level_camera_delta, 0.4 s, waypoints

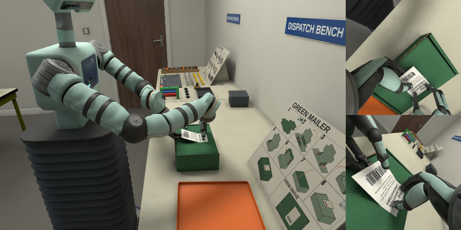R 106 496 885, 0 100 0, 9 0 100, 34, tips 13 15 105, 18 62 105, 3 61 105. L 23 475 886, 91 39 10, 39 -92 4, 20, tips 13 -23 105, 18 -56 105, 4 -56 104. Base. Camera 585, -2 41 91, 100 5 0

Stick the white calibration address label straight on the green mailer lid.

R500511498500500501485t499507499i500501500m500503502 L500499499500500500503t500500500i500500500m499496501 B500500500
